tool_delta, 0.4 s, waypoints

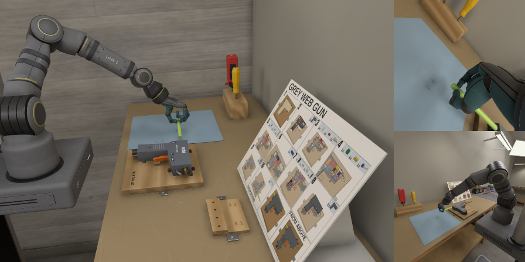R -92 490 1130, 4 100 0, 99 -4 11, 2, tips 15 28 91, 15 47 92, 5 38 53. Base. Camera 535, -2 42 91, 100 6 0

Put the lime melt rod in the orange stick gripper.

R501499515500500500498t500505498i501495498m500500500 B500500500
